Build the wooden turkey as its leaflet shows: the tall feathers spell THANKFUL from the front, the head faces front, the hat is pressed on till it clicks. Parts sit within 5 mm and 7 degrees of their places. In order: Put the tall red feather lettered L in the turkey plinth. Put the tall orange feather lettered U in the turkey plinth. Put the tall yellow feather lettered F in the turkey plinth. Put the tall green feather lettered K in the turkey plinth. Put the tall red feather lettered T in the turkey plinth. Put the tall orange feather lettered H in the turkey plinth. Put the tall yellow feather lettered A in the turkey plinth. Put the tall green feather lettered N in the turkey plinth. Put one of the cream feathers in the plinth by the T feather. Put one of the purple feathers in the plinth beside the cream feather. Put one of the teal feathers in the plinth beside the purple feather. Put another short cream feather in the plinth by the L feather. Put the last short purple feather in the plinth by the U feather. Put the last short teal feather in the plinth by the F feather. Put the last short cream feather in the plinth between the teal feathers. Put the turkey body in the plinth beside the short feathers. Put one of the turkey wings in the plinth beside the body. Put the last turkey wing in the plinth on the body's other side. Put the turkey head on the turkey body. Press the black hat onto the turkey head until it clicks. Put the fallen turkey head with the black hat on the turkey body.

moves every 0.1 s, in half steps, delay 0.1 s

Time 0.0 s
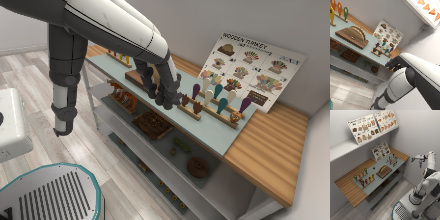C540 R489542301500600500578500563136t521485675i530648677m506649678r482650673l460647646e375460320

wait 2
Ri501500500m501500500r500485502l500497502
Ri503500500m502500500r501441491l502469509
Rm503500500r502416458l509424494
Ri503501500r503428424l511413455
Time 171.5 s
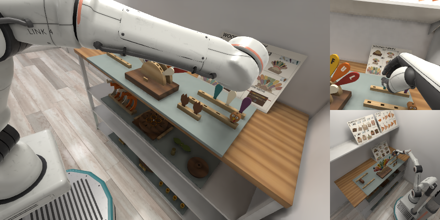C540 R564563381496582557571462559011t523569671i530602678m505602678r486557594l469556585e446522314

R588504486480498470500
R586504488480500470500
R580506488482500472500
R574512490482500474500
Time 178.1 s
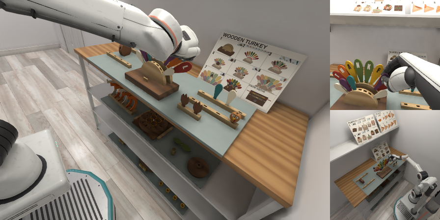C540 R517555404488573567574461555000t525574670i531594679m506594678r486557594l469556585e405506312

hold
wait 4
R500498498
hold
hold
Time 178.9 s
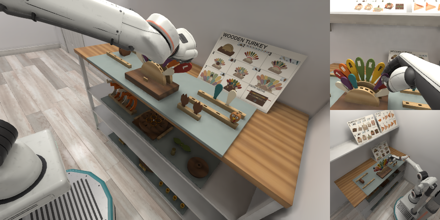C540 R516557405488574567574461556000t525574670i531594679m506594678r486557594l469556585e405506313

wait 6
R492510504502504502500
R486522510502506502500
R484524510
R488518508500502500500
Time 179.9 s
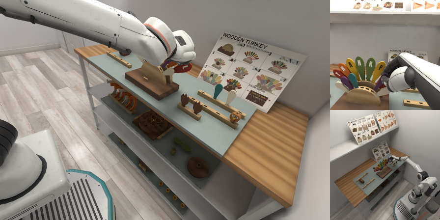C540 R515559406489573568575462554000t525574670i531594679m506594678r486557594l469556585e404506312

R490516508
R492514506
R494508502
hold
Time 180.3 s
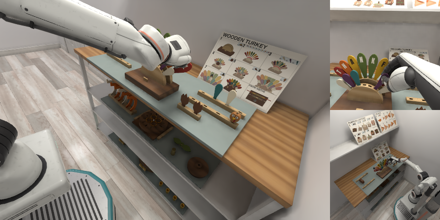C540 R513563408490573568576462553000t525574670i531594679m506594678r486557594l469556585e403506312

hold
hold
R496506502
R492514506
R490518508
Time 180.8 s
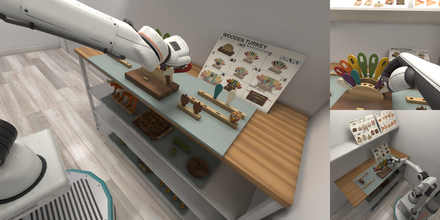C540 R512564408490573568576462553000t525574670i531594679m506594678r486557594l469556585e403506312

R490514506
R494506502
hold
hold
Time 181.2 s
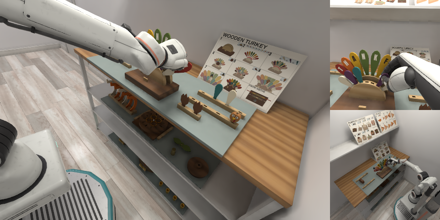C540 R511567410490573568576462553000t525574670i531595679m506594678r486557594l469556585e403506312

Rt497490504i500506500m500506499
Rt496485506i500505500m500505499
Rt495481507i499505499m501505499
R500500500t498493503i500505500m500506501
Rt500506498i500503500m500504501
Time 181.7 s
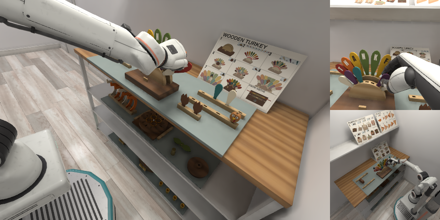C540 R511567410490573568576462553017t521561675i530599678m506599677r486557594l469556585e403506312

Rt502511496
Rt502509496m499502501
Rm498503501
Ri500499500m498504501
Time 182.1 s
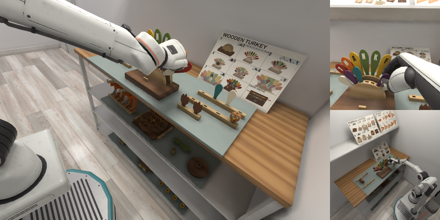C540 R511567410490573568576462553013t522568673i530602678m506601678r486557594l469556585e403506312

Rt500501500
Rm500504501
Rm501504501
R500496498m502504501
R504482488m503503500
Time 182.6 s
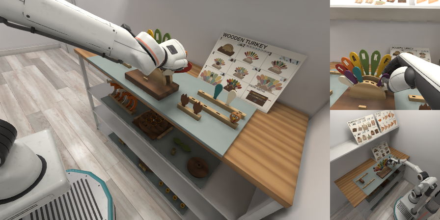C540 R511567410490573568576462553011t522570672i530601678m506603678r486557594l469556585e402506312

R510464476
R518450464498500498500m501500499
R526444458496500496500i500501500m499498500
R542446448490498488500m498498500
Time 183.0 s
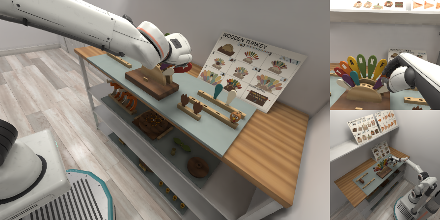C540 R514559404491573567576461553012t522570672i530601678m508605678r486557594l469556585e401506312

R562456444482498482500m498498500
R580476456478498478500
R594494472478498476500
R600508486478498476500
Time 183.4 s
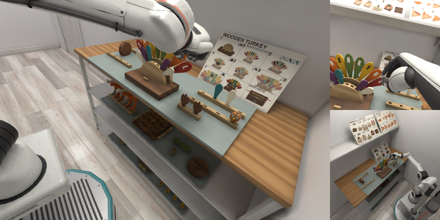C540 R529552393500582557569459559011t522570672i530602678m506603678r486557594l469556585e407506312

R602514494480498476500
R600520502482500476500
R600526508482500478500
R594532518484500480500
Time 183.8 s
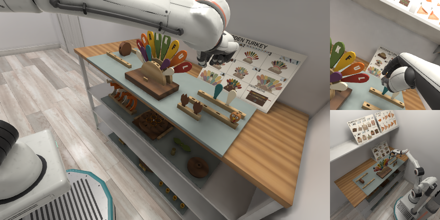C540 R552557391513589543561459567011t522570672i530602678m506602678r486557594l469556585e424511316

R592540524488500480500
R578548524492500484500
R558550520494500488500
R534546514496502490500
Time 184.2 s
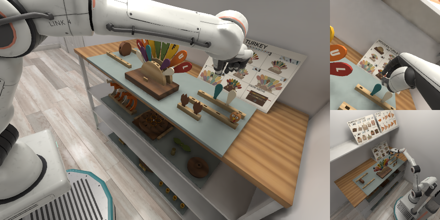C540 R571566395522591534556460572011t522570672i530602678m506602678r486557594l469556585e441519321

R512538508
R500520504
R498506502
R498498500
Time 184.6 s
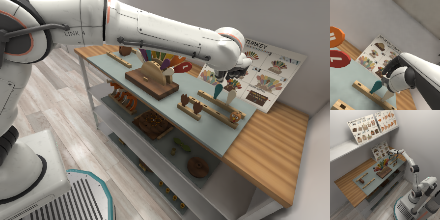C540 R575573396525591533556459572011t522570672i530602678m506602678r486557594l469556585e444522322

hold
hold
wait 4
R498512500500498500500
R496526500
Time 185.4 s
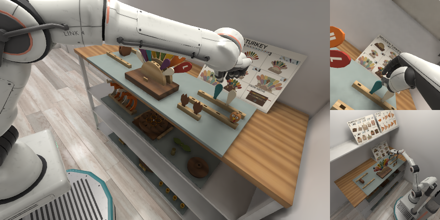C540 R575574396525591533555459572011t522570672i530602678m506602678r486557594l469556585e444522322

R498538498
R498540498
R498536498
R498526500
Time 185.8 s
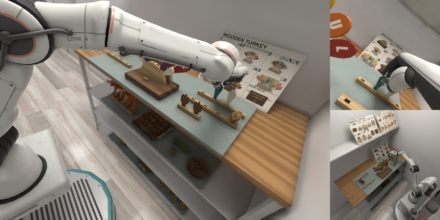C540 R575583396525591533555459572011t522570672i530602678m506602678r486557594l469556585e445522322

R498514500
R498504500
hold
hold
hold
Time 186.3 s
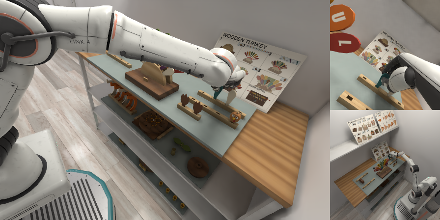C540 R575585396525591533555459572011t522570672i530602678m506602678r486557594l469556585e445523322

Rt501505497i500494500m500494500
hold
Ri500494500m500493500
Rt500502499i500493500m500495500
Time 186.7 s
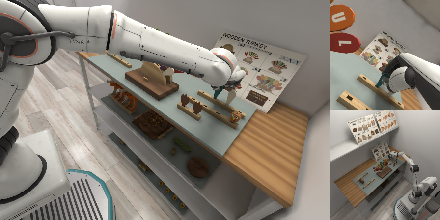C540 R575585396525591533555459572003t523574669i530598678m506597678r486557594l469556585e445523323

Rt501503499m500495500
Rt501505498i499493499m500493499
Rt502507497i499491498m500493498
Rt502509496i498489497m500493497
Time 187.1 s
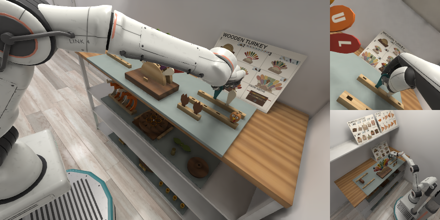C540 R575584396525591533555459572000t523573670i530595679m505593679r486557594l469556585e445522322

Rt502511495m501495497
Rt503513493i499489497m501496497
hold
hold
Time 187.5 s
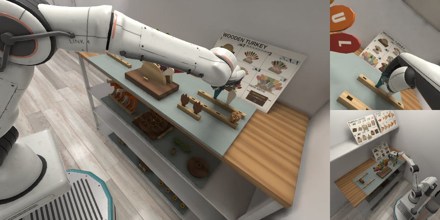C540 R575585396525591533555459572000t524574670i529594679m506592677r486557594l469556585e445522322

R498482498
R498464498
R494448498
R488444498
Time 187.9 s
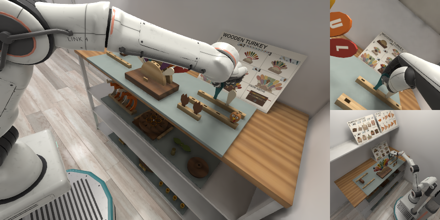C540 R574579396525591533555459572000t524574669i529594679m506593677r486557594l469556585e444522322

R476432496502500502500
R464420492
R452414490502500502500
R442414490504500504500
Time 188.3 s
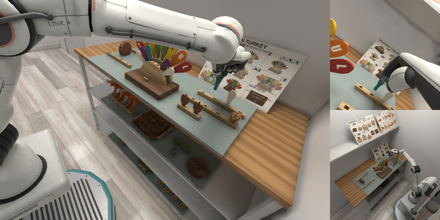C540 R569565395524591534556458572000t524574669i529594679m506593677r486557594l469556585e440519321

R436416492504500506500
R432418492504500506500
R428424498504500506500
R422430502504498508500
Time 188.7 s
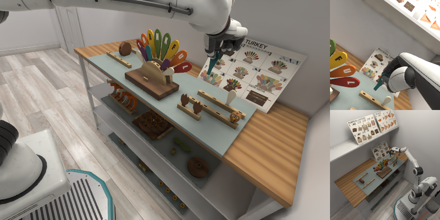C540 R553545394521590538558457570000t524574669i529594679m506593677r486557594l469556585e424511317

R416436506506498510500
R412444510506500510500
R408454516506500510500
R406464524508498510500
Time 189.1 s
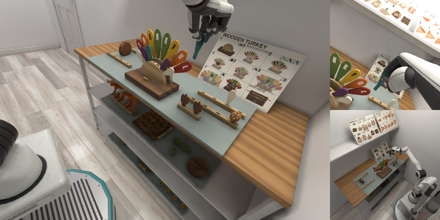C540 R534533397516589542560457567000t524574669i529594679m506593677r486557594l469556585e410507314

R406484530508498512500
R408506538508498512500
R424536544508498510500
R442558546508500508500
